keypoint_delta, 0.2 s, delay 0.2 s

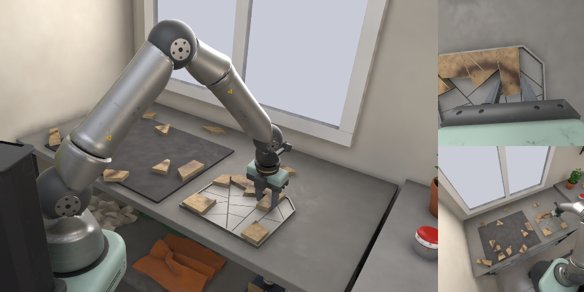R 183 658 937, 13 98 16, 79 0 -62, 40. Base. Camera 685, 3 46 89, 100 -6 0

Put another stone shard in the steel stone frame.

R500501500485500512515500488 B500500500
